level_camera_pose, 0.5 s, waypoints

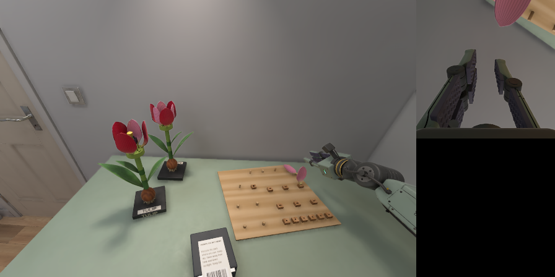R 431 409 510, -3 46 89, -87 42 -24, 24. Base. Head 14 31. Camera 592, 0 52 85, 100 0 0
R608602377497546589413542476024 B500500500 E500500

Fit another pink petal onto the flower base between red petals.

R605605380514580559452557434024 E499500
